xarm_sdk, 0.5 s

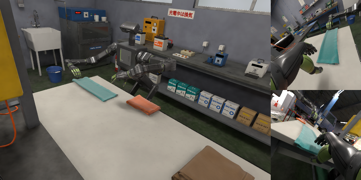R 481 -259 823, 1 62 -78, 9 78 62, 57, tips 15 11 124, 21 83 126, 4 83 126, -13 83 122, -28 86 109. L 435 296 960, 2 -34 -94, -52 80 -30, 64, tips 15 -8 124, 21 -87 125, 4 -86 125, -13 -87 122, -28 -89 109. Base. Camera 1216 1193 1549, -65 -59 -47, -70 71 8
right.set_servo_cartesian([481.1, -258.6, 822.7, 141.5, -2.8, 175.5])
right.set_gripper_position(503)
right.move_thumb(14.7, 10.9, 124.5)
right.move_index(21.2, 82.6, 125.6)
right.move_middle(4.1, 82.7, 125.5)
right.move_ring(-12.5, 83.3, 121.8)
right.move_little(-27.7, 85.7, 109.5)
left.set_servo_cartesian([434.7, 296.4, 960.1, -162.5, -9.4, -150.0])
left.set_gripper_position(567)
left.move_thumb(14.6, -7.6, 124.5)
left.move_index(21.3, -86.8, 125.4)
left.move_middle(3.6, -86.3, 125.3)
left.move_ring(-12.6, -87.2, 121.7)
left.move_little(-27.7, -89.2, 109.2)
base.move(0.0, 0.0, 0.0)

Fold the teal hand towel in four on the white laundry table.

right.set_servo_cartesian([483.8, -245.5, 808.4, 141.9, -0.9, 180.3])
right.set_gripper_position(523)
right.move_thumb(14.8, 10.3, 124.4)
right.move_index(21.2, 84.1, 125.6)
right.move_middle(4.1, 84.1, 125.5)
right.move_ring(-12.5, 83.8, 121.8)
right.move_little(-27.7, 85.8, 109.5)
left.set_servo_cartesian([435.5, 296.4, 966.0, -164.8, -9.5, -154.2])
left.set_gripper_position(598)
left.move_thumb(14.6, -5.3, 124.5)
left.move_index(21.3, -87.2, 125.4)
left.move_middle(3.6, -87.8, 125.3)
left.move_ring(-12.6, -87.7, 121.7)
left.move_little(-27.7, -90.6, 108.4)
base.move(0.1, 0.0, 0.0)
